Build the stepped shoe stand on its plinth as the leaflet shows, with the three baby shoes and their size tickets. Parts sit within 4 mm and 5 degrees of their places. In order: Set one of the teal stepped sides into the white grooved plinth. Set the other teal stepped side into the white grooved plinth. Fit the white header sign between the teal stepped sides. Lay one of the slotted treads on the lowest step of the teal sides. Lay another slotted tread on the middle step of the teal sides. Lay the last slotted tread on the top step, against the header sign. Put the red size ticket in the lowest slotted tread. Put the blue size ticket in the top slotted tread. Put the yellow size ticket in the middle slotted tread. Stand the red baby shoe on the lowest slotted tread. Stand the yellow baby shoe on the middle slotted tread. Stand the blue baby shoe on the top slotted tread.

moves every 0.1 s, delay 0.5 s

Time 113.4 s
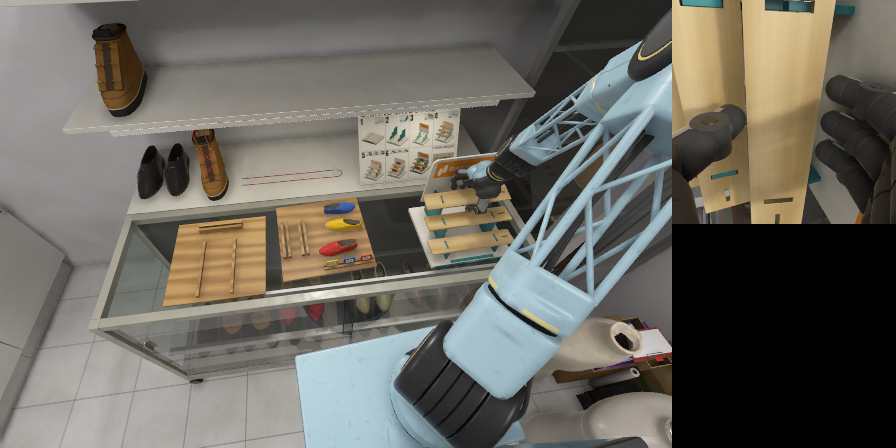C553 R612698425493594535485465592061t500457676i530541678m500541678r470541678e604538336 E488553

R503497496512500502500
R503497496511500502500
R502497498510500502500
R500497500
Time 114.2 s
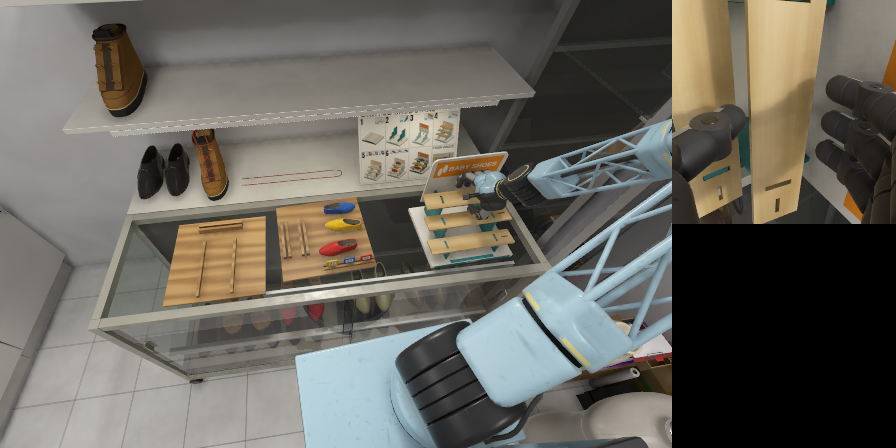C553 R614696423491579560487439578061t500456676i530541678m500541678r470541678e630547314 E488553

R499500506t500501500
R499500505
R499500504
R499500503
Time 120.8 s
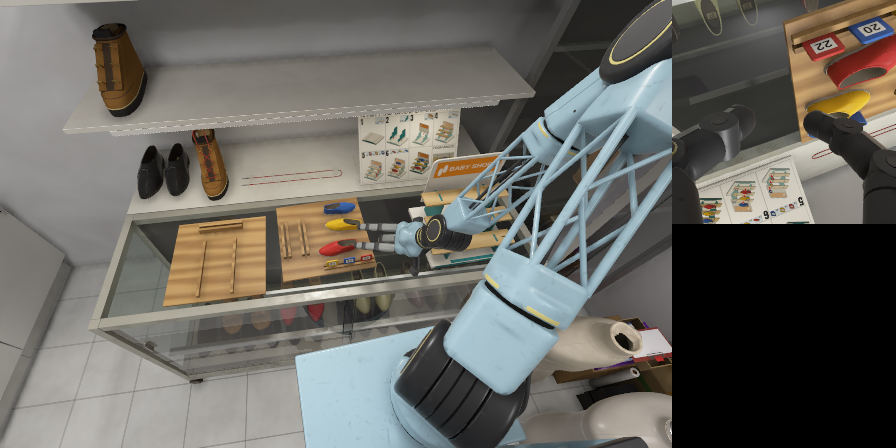C553 R546713386469585544406466500040t500464675i530624658m500528677r470621660e603544344 E488553

R490506496501495499500
R494503498
Rr500503497
R500500500
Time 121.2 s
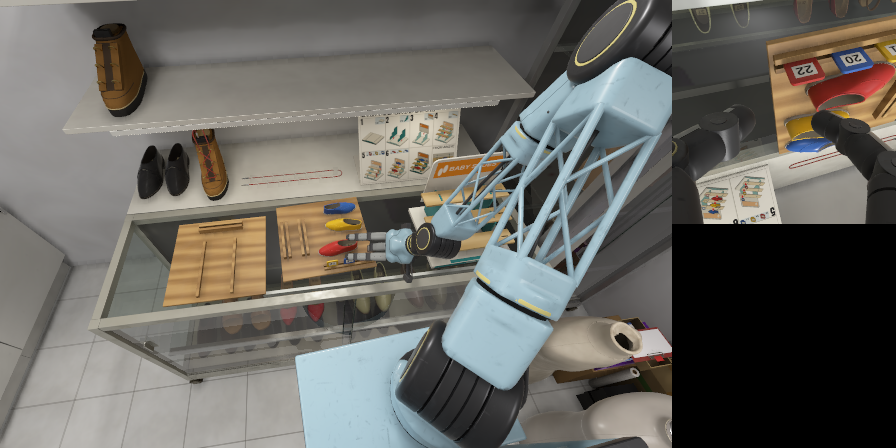C553 R539716382467584543406469489045t500464676i530625657m500533678r470623659e598547351 E488553

hold
hold
hold
hold
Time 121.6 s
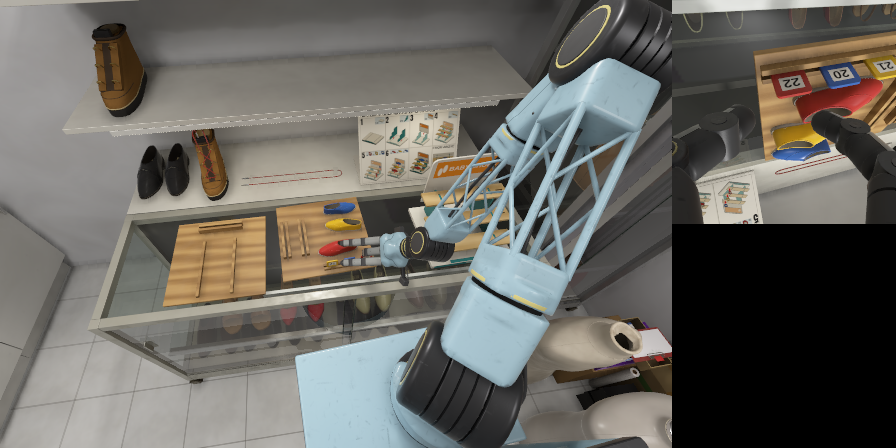C553 R535718381466584542406471483046t500464676i530625657m500533678r470622659e594550355 E488553

hold
hold
R496506502
R492512504501499500500
R489516506
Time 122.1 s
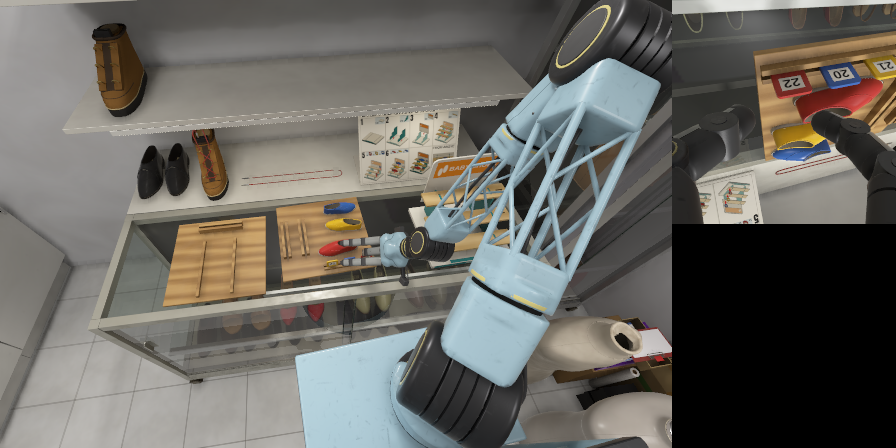C553 R535718381466584542406470483046t500464676i530625657m500533678r470623659e595550355 E488553

R488516506501499499500
R491513506e493514515
R494510504e498511510
R497508504e498509507
R497508503
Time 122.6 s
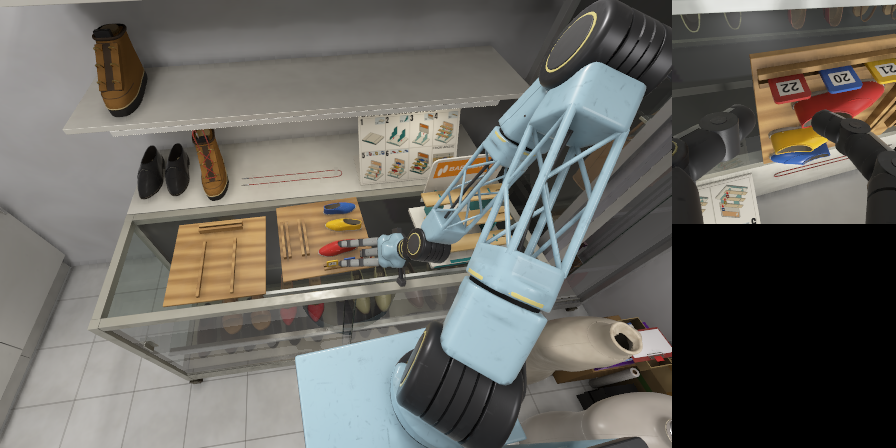C553 R533722382466584542406471482046t500464676i530625657m500533678r470623659e594552358 E488553

R496508504
R497506504
R499504502
hold
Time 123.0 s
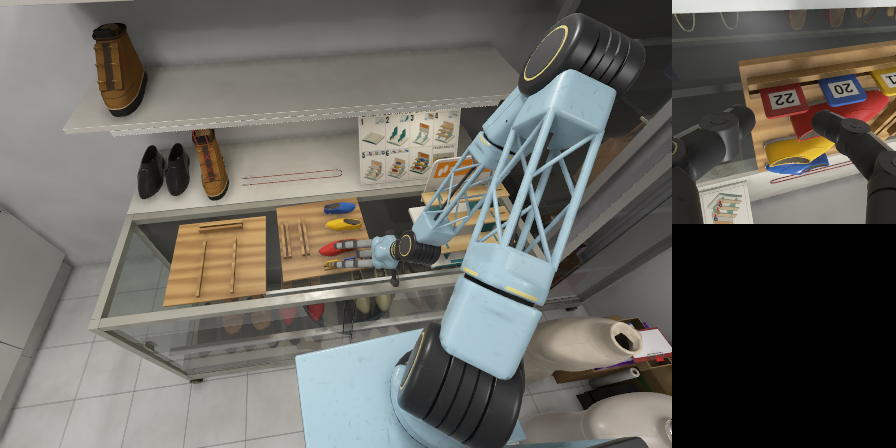C553 R530727384466584543406471482046t500464676i530625657m500533678r470623659e591559365 E488553

hold
hold
hold
Rt500503500m500496500r500502498
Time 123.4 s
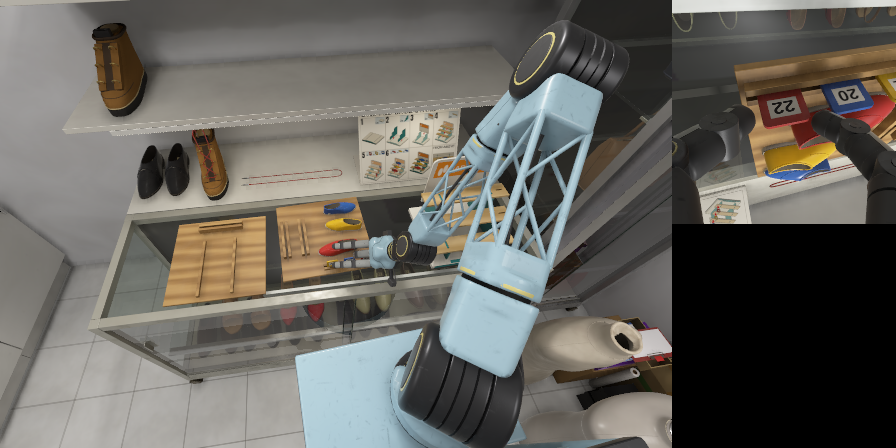C553 R528730386466584543406472482046t500464676i530625657m500533678r470623659e590562368 E488553

Rt500504500m500495500
Rt500504500m500495500
Rt500504500m500495500
Rt500501500m500497499
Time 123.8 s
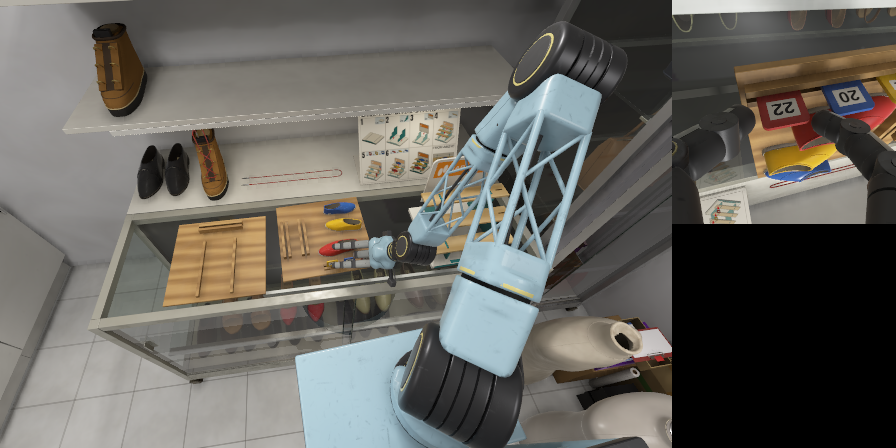C553 R528730386466584543406472482046t500464676i530625657m500533678r470623659e590562368 E488553

Rt500503499i500496503m500493498r500501499
Rt500506498i500493506m500488496r500497503
Rt500507498i500493506r500493506
Rt500508498i500492506m500489497r500491507
Ri500492506r500492506
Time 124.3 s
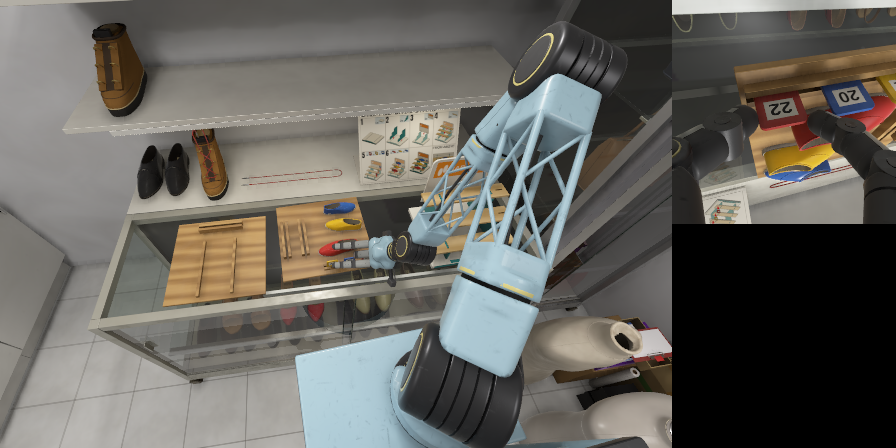C553 R528730386466584543406472482039t500467676i530625657m500530678r470622660e589562368 E488553

R499497500i500492506r500493505
R499493500i500492505r500495503
R500490500i500492505r500496503
R501488500i500492505r500496502
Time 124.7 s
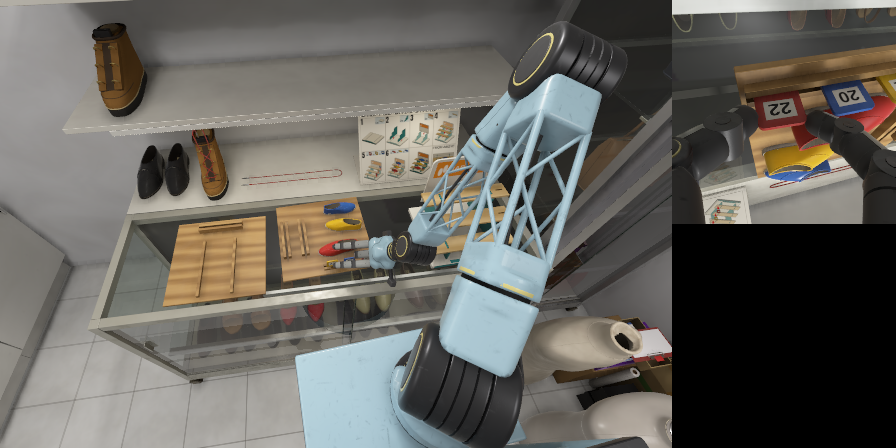C553 R528730386466584543406472482037t500467676i530619661m500527677r470619662e589562368 E488553

R501486500i500492505r500496502
R500486500i500492504r500499500
R499489500
hold
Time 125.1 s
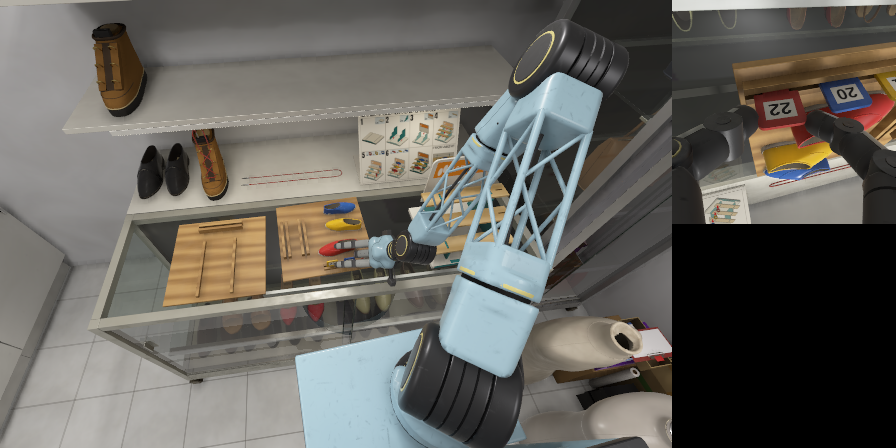C553 R528729386466584543406471482036t500468676i530610668m500527677r470609669e589561367 E488553

R500499500i500496501
hold
hold
R500498500
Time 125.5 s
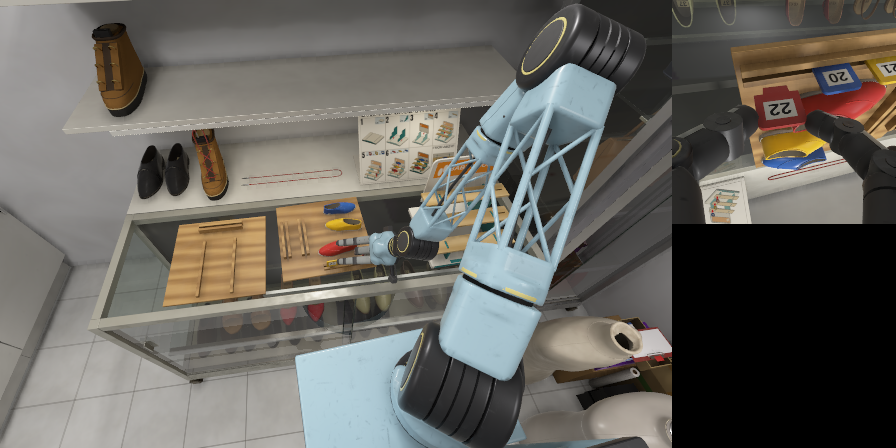C553 R528723386466584543406472482036t500468676i530600674m500527677r470601675e588555363 E488553

R500492500e504492499
R500483500e503484499
R500476500e501477498
R500474500e499473496
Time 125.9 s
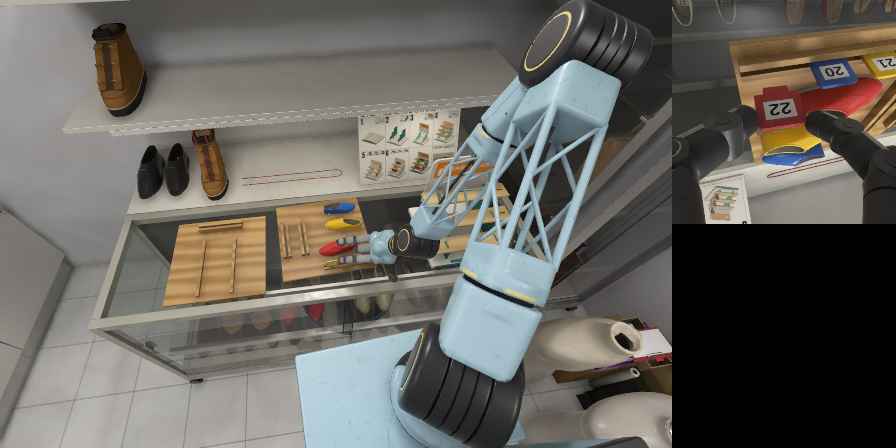C553 R528722386466584543406472482036t500468676i530595676m500527677r470601675e588554362 E488553

R500477500e500476498
R500479499e500479500
R500480500e500480501
R500480500e500480501
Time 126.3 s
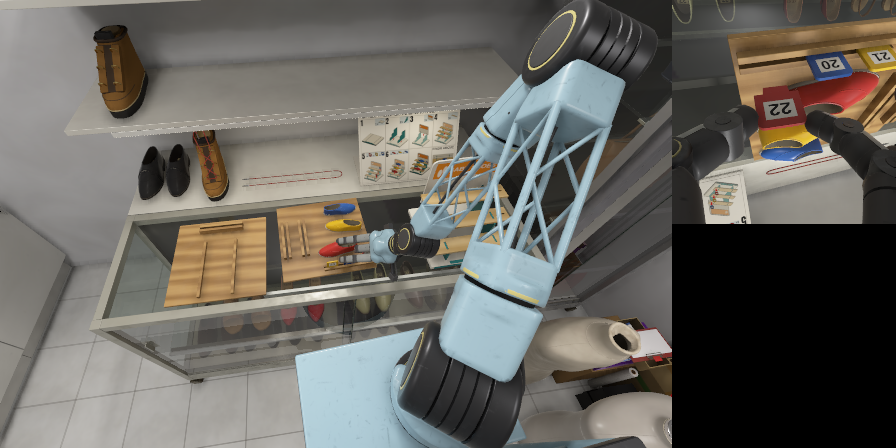C553 R528721386466584543406472481036t500468676i530594676m500527677r470601675e589553362 E488553

R500480500e501480501
R500484500e501484504
R500491500e501491505
Re501498503
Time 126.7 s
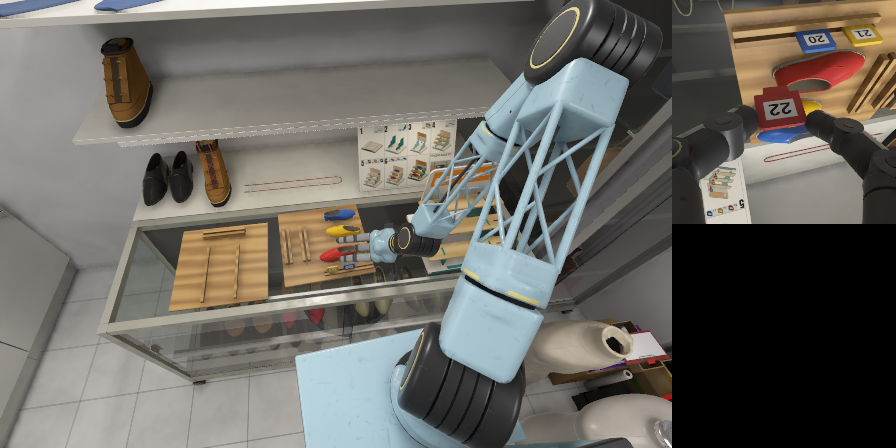C553 R528720386466584543406472482036t500468676i530594676m500527677r470601675e588552361 E488553

hold
hold
hold
R511500501
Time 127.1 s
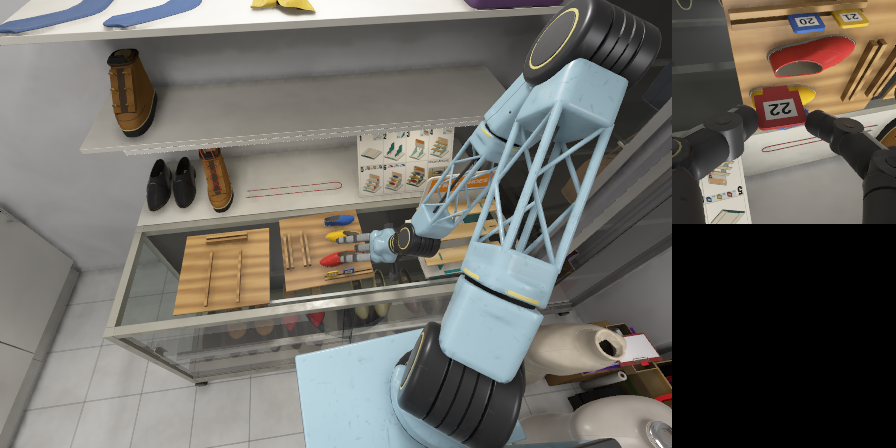C553 R528721386466584543406472482036t500468676i530594676m500527677r470601675e588553361 E488553

R523501503
R538501505
R547502506
R554502507500500499500e547501470
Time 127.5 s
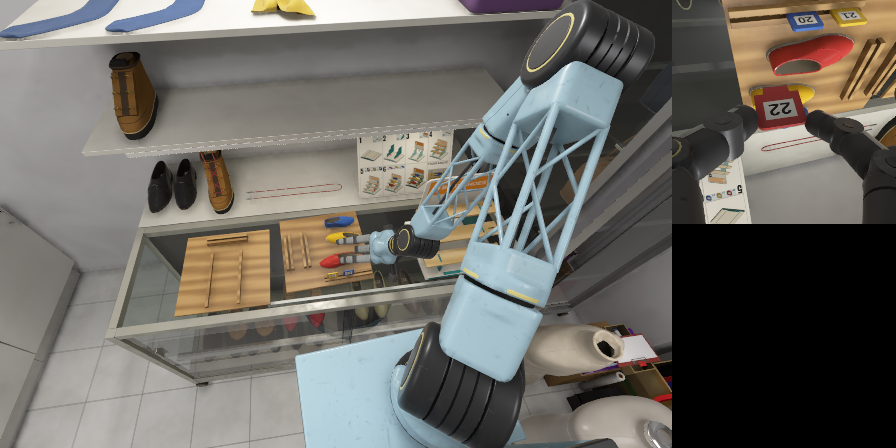C553 R528722386466584543406472481036t500468676i530594676m500527677r470601675e589554362 E488553

R557503506
R558503507
R557503506499501499500
R555503506
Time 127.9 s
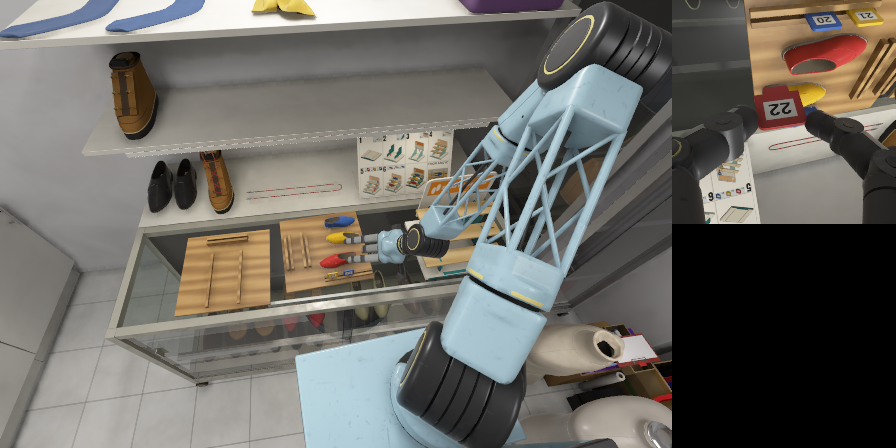C553 R537722387466584543406472482036t500468676i530594676m500527677r470601674e596554358 E488553

R552503506
R552502506500501499500
R550502506
R547502506
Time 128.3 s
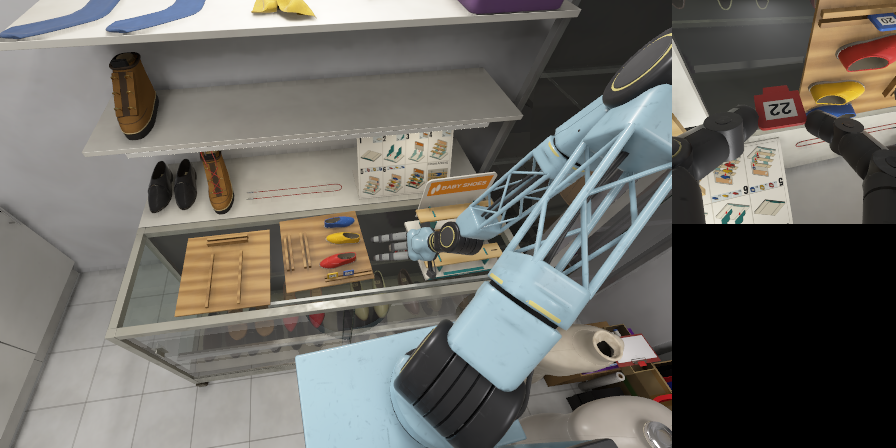C553 R560724390467584543406472481036t500468676i530594676m500527677r470601674e616555344 E488553

R547503506500500499500
R549502506501501499500
R552502506501501499500e535534447
R555503506500501499500e531538450
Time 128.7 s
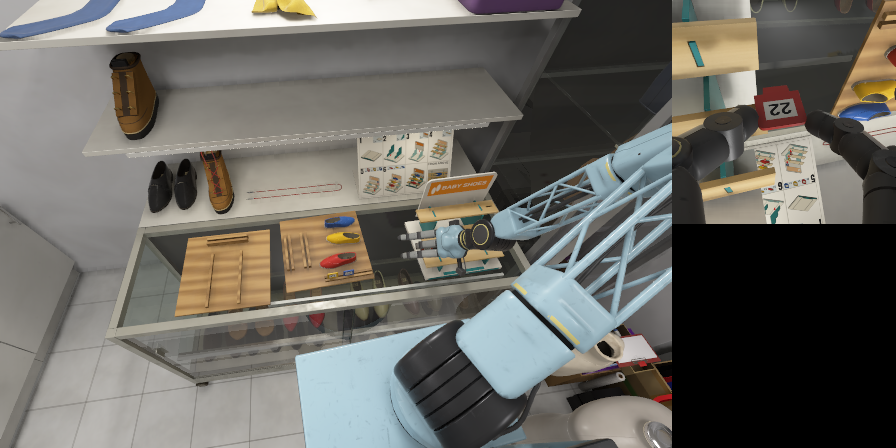C553 R583725392468585542405473483036t500468676i530594676m500527677r470601674e633559327 E488553

R557503507
R556503508
R555503507501501499500
R553503506
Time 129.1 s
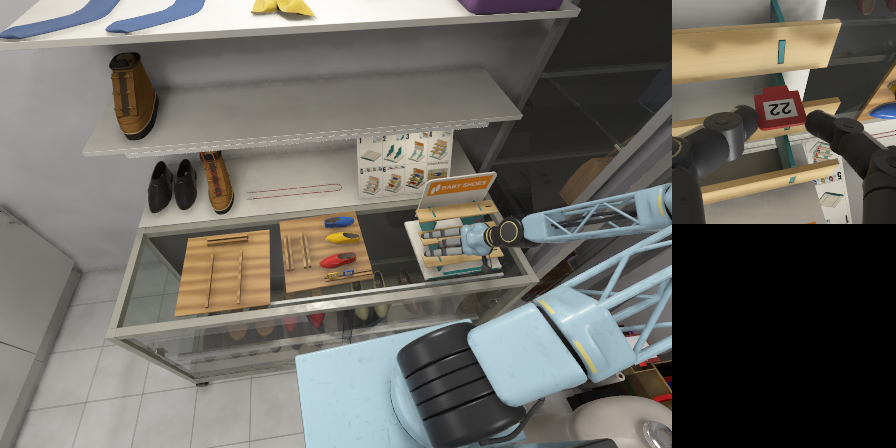C553 R603726395470585543405475483036t500468676i530594676m500527677r470601674e650571306 E488553

R544503506
R533506505t500509498m500491498
R520509506
R511513506
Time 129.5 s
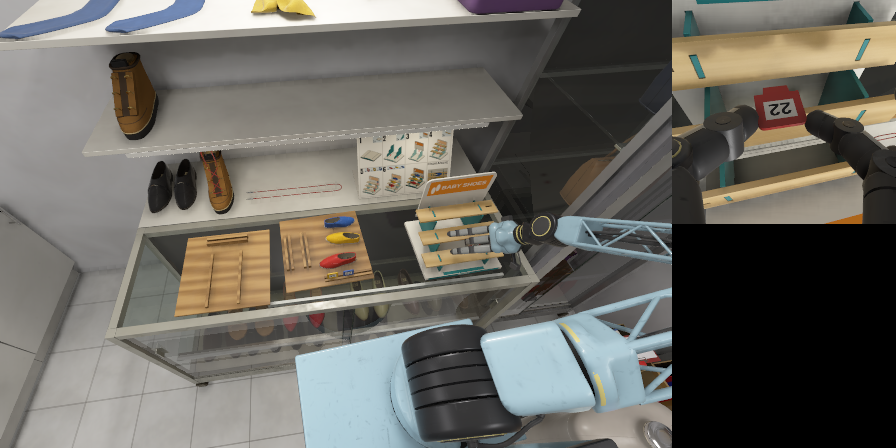C553 R627727398470586542405475483036t500468676i530594676m500527677r470601674e661588285 E488553

R506515506
R503515504
R502509503
R500503501499500499500
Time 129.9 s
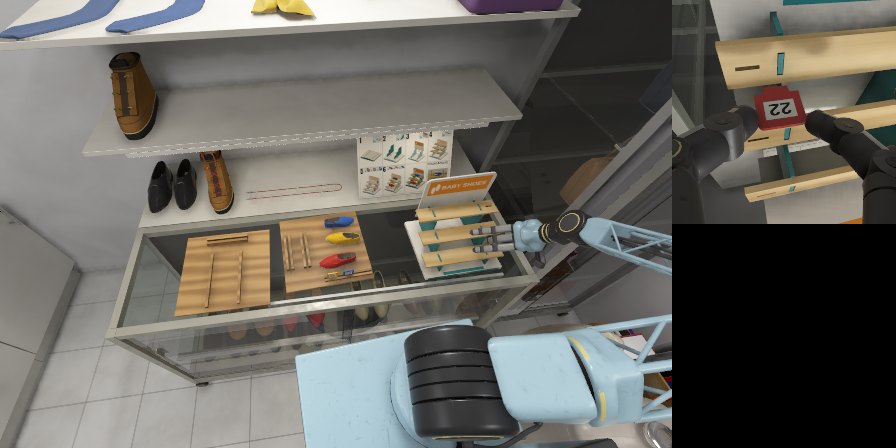C553 R645729400471585543404476484036t500468676i530594676m500528677r470601674e665600277 E488553

hold
R499499500
hold
R500501500
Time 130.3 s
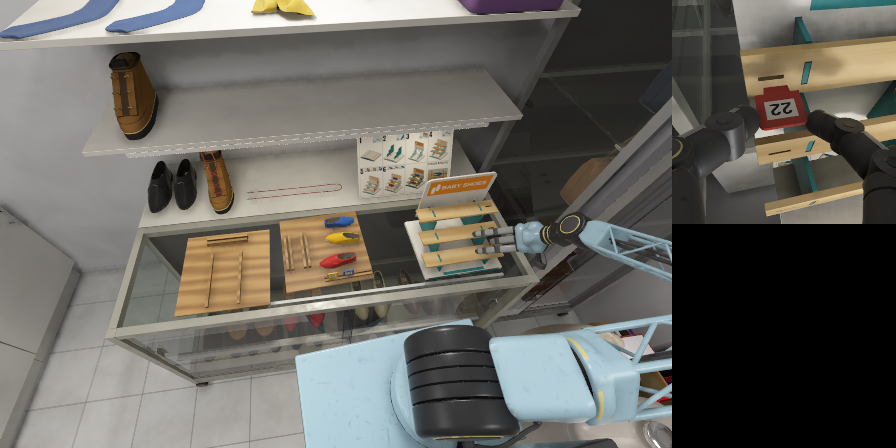C553 R649735402471585543404476484036t500469676i530594676m500528678r470601674e666606279 E488553

R499504500
R499505500501499500500
R500504500
R500504500500500500500
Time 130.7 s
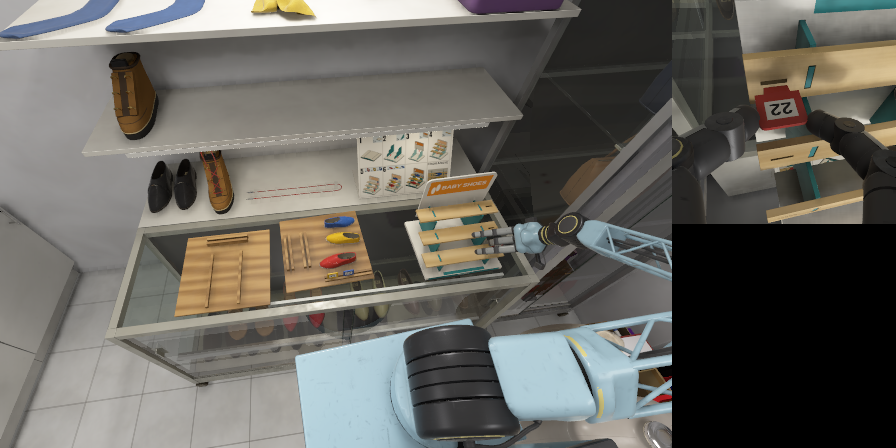C553 R649736402472586542404477484036t500469676i530594676m500528678r470601674e666605280 E488553

R500503500
R499502500
hold
hold
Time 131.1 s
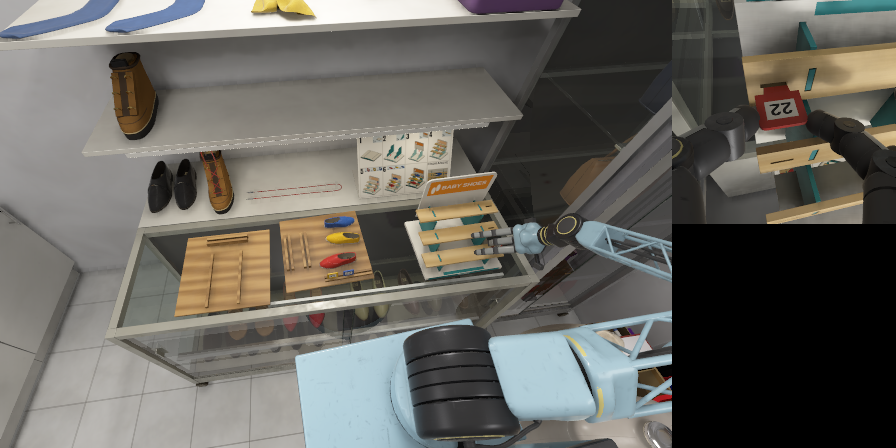C553 R649737402472586543404477483036t500469676i530594676m500528678r470601674e667606280 E488553

R500500500
hold
R500501500
R500502500
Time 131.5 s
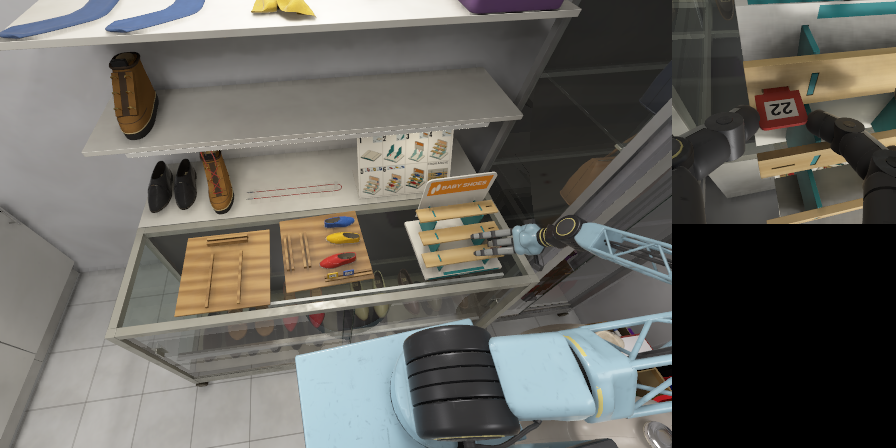C553 R649739402472586543404477483036t500469676i530594676m500528678r470601674e667607281 E488553

R500503500501500501500
R501503500
R501502499
Rt500506498m500492498r500506497
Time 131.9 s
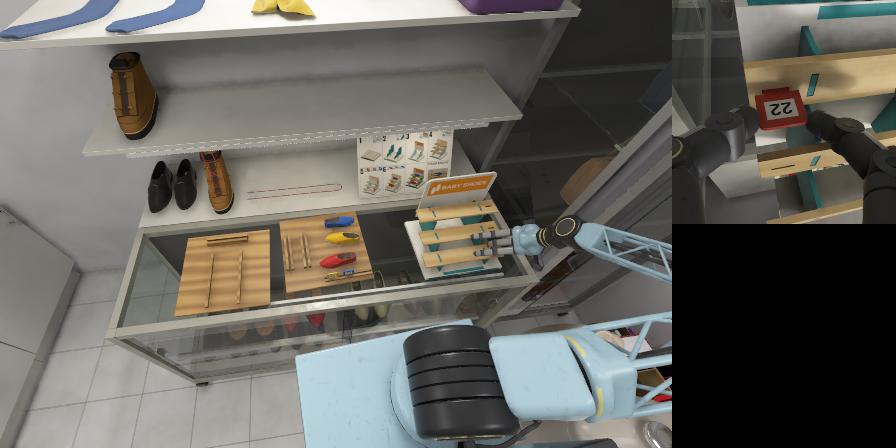C553 R649739402472586543404477483036t500469676i530594676m500528678r470601674e667607281 E488553

Rt500502500m500497500r500502499
Rt500499500m500501500r500499500
hold
Rt500499500r500498501
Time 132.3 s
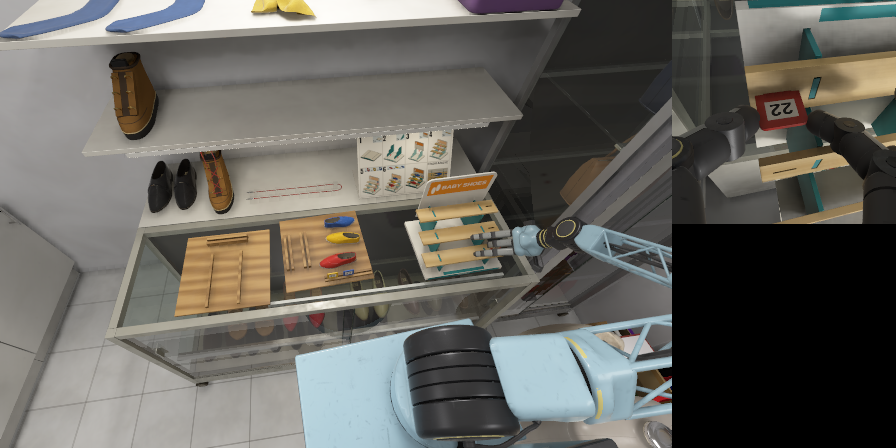C553 R649740402471585543404476483036t500469676i530594676m500528678r470601674e667610280 E488553

Rt500498500m500500499r500497502
Rt500496500i500506498m500503500r500501500
Rt500495500m500505500r500502499
Ri500506497m500504500r500506496
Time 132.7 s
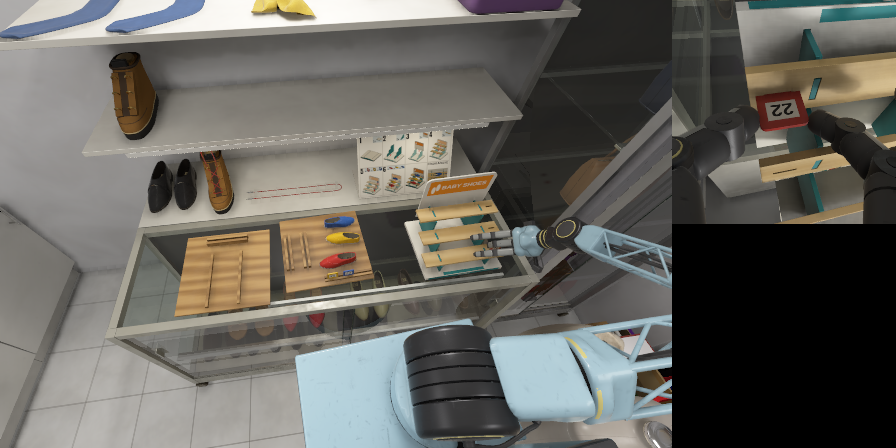C553 R649740402471585543404476483039t500468676i530594676m500530678r470602674e667610280 E488553

Rt500499500i500514492m500502500r500513491
Ri500516490r500511493
Ri500519487r500517487
Ri500513490r500511492
Ri500510493r500508494
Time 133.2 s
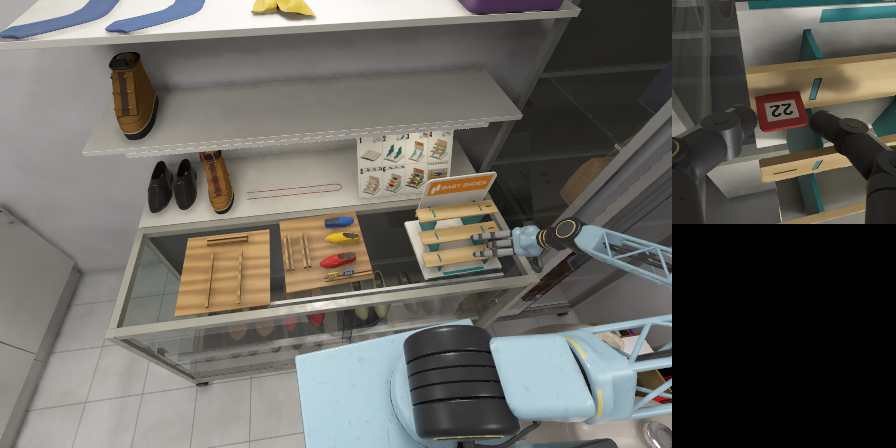C553 R649740402471585543404476483044t500465676i530599674m500532678r470602674e667610280 E488553

Rr500508493
R500498500i500503497
R500491497t500503499i500499501m500495499r500503497
R499481493t500501500i500501499m500499500r500502498
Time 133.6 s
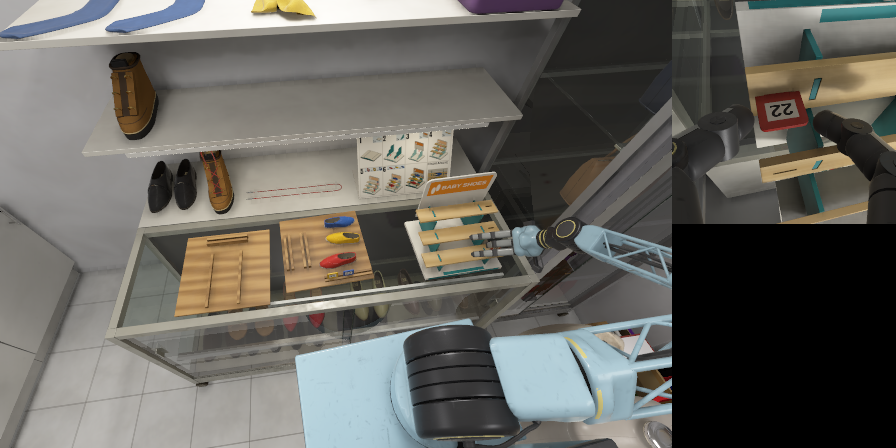C553 R649740402471585543404476483048t500463676i530614665m500534678r470612668e667610280 E488553

R491471489
R479468488
R465473489r500501499
R453482490
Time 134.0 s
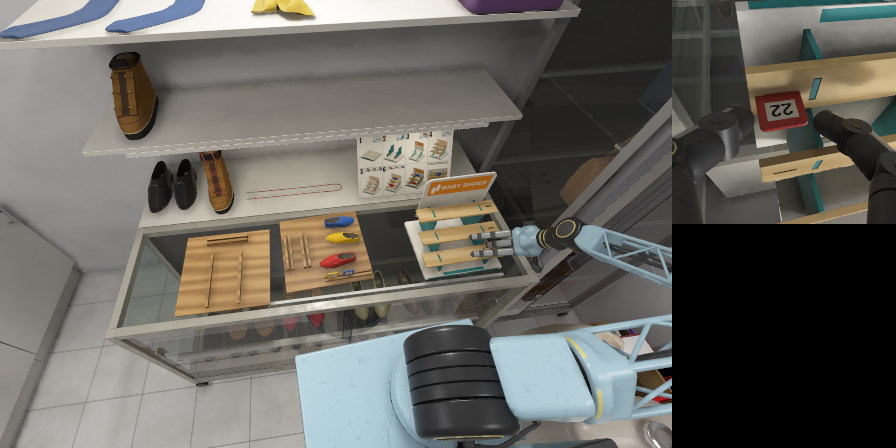C553 R649740402471585543404476483048t500463676i530624658m500534678r470622659e667610280 E488553

R446491491
R445497491501499501500
R445502491
R447504491
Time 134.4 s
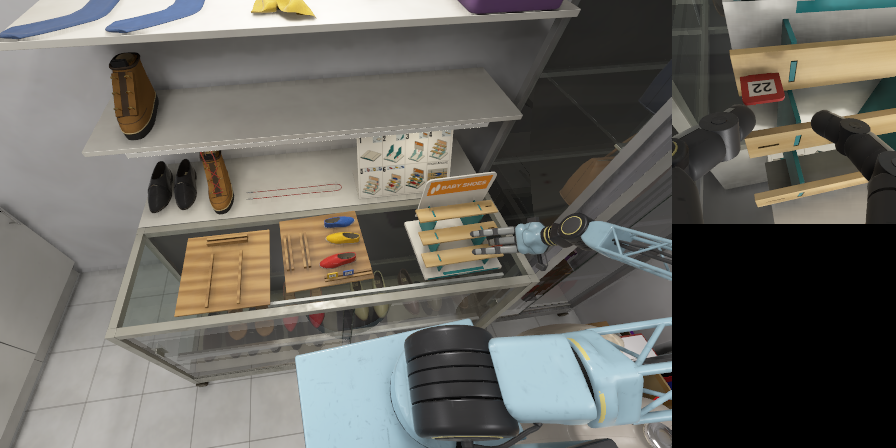C553 R645729399471585544404476484045t500464676i530624657m500533678r470624657e665599276 E488553

R450505492
R454505493501499501500
R456506492
R455507492e472486549
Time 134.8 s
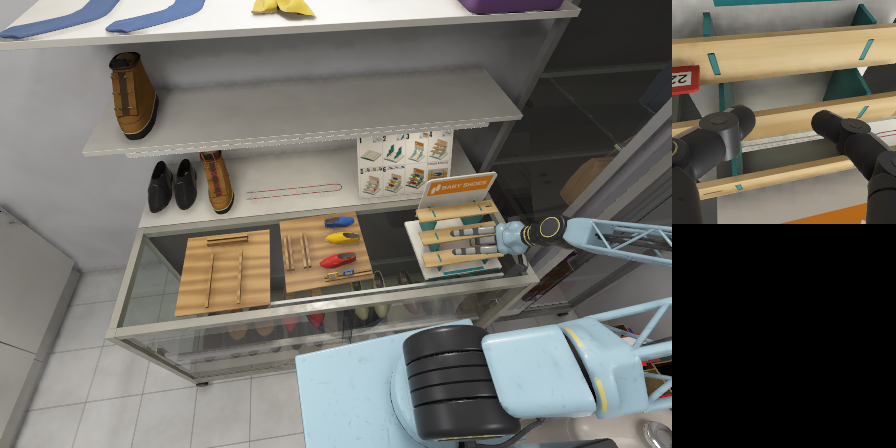C553 R625724395471585544404476483045t500464676i530625657m500533678r470625657e660582284 E488553

R451508493500500500500e474493546
R450510492501500500500e473498548
R450510490
R448510491
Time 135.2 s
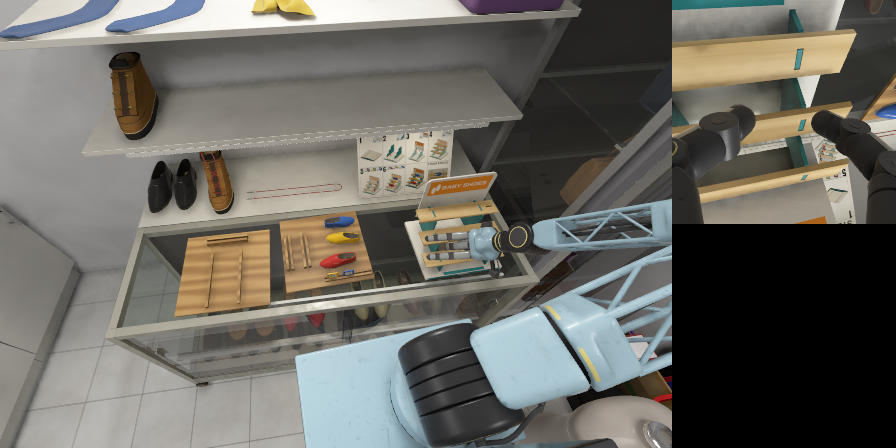C553 R604726391470584545405476482045t500464676i530625657m500533678r470625657e650569304 E488553

R446511491500499501500
R446511491e469515546
R447511490501500500500e469518545
R446511491501500500500
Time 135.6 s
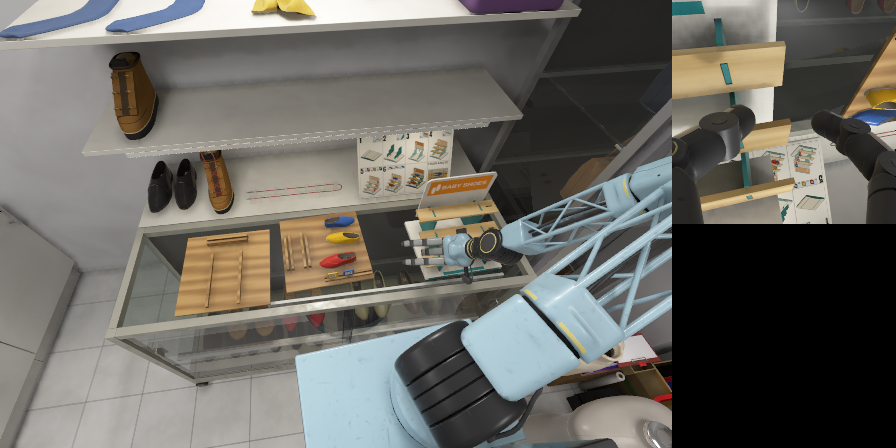C553 R584730388470583546405475482045t500464676i530625657m500533678r470625657e638565325 E488553

R445511491
R445510491501499500500e462524542
R447509491e463525538
R450507491
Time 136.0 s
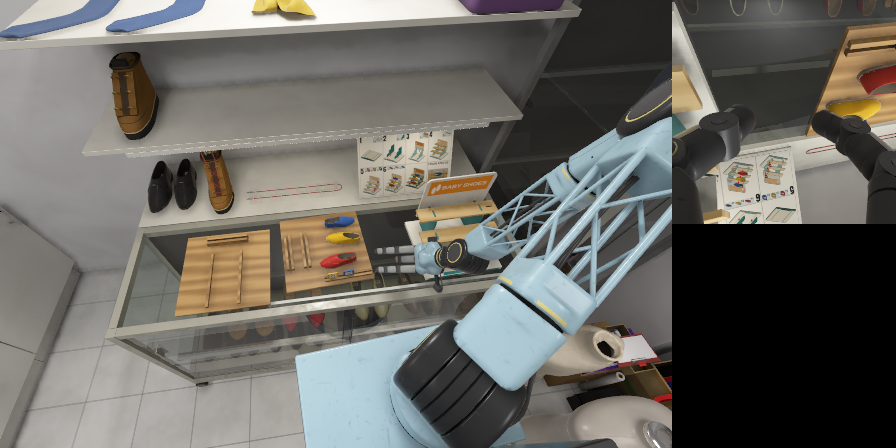C553 R562734384469583546405475481045t500464676i530625657m500533678r470625657e625568346 E488553

R456506492501500501500
R466504494
R478502495e484511512
R490501498
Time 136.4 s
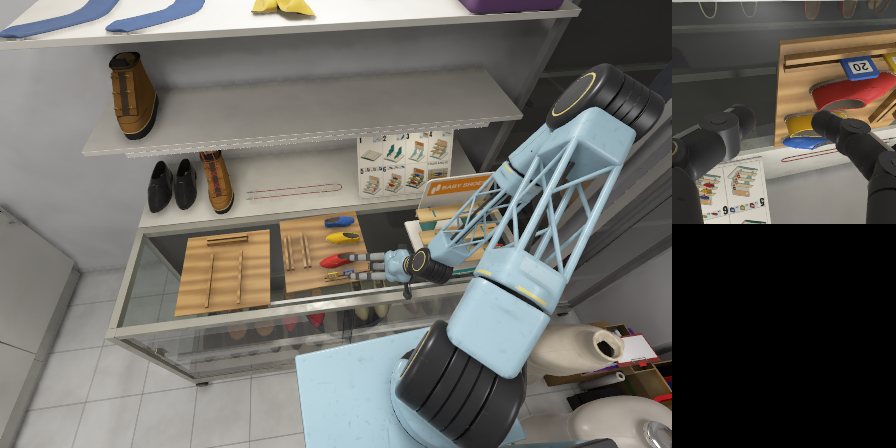C553 R539739381469582547405475481045t500464676i530625657m500533678r470625657e610578365 E488553

R496500499
R500500500
hold
hold
